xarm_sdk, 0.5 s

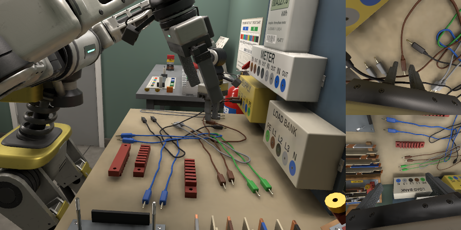R 386 -294 231, 41 7 -91, -18 98 0, 110. L 497 127 31, 2 -3 -100, -77 -63 0, 28. Base. Camera 306 -764 334, 5 95 -32, 100 -4 4
right.set_servo_cartesian([386.4, -293.9, 231.1, -180.0, 24.9, -169.9])
right.set_gripper_position(850)
left.set_servo_cartesian([496.7, 126.5, 30.6, -180.0, -2.0, -50.7])
left.set_gripper_position(218)
base.move(0.0, 0.0, 0.0)

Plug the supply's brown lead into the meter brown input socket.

right.set_servo_cartesian([386.4, -293.9, 231.5, -180.0, 24.9, -169.9])
left.set_servo_cartesian([495.2, 126.6, 16.2, -180.0, -0.1, -50.7])
left.set_gripper_position(219)
base.move(0.1, 0.0, 0.0)
